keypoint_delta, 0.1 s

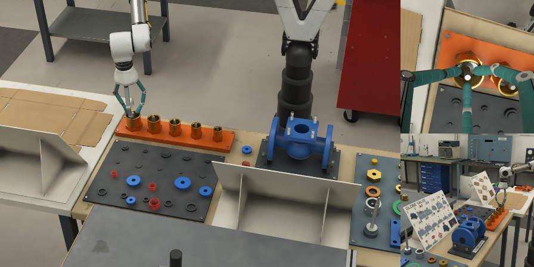R -272 1368 1734, 4 100 0, 87 -4 -48, 23, tips 0 -17 199, 16 9 199, -15 9 199. Base. Camera 1445, -1 65 76, 100 2 0

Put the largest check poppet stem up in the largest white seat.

R500497501497499501505499497t500498500i500500500m499500500 B500500500
